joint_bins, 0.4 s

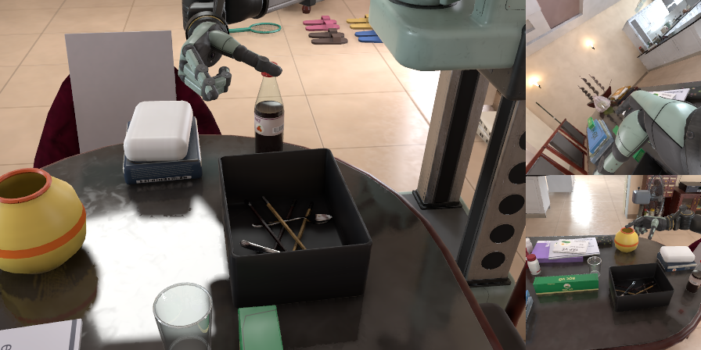R joints -35 87 127 81 82 -58 -9, 495 575 310, -64 73 -23, 74 67 6, 72, tips 15 -12 123, 16 105 124, 6 44 79, -10 40 71. Torso joints 617. Camera 525 1231 613, -7 -82 -57, -100 9 0

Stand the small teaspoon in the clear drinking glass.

128 128 128 128 125 125 124 169 128 133 129 128 122 128 128 128 125 128 128 124 128
